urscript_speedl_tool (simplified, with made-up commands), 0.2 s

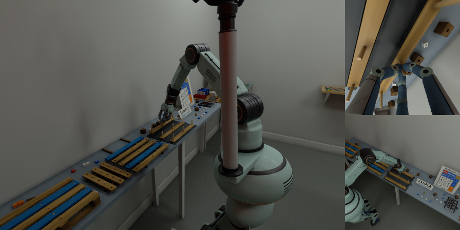R -78 563 1332, -30 93 20, -79 -36 49, 3, tips 0 -9 146, 9 4 146, -9 4 146. Base. Camera 1433, -1 37 93, 100 2 0

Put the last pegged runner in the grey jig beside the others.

speedl(in_tool([-0.001, -0.005, 0.023, 0.16, 0.05, 0.02]), a=5)
rq_move(255)
set_thumb([0.000, 0.000, 0.000])
set_index([0.000, 0.000, 0.000])
set_middle([0.000, 0.000, 0.000])
set_base([0.000, 0.000, 0.00])
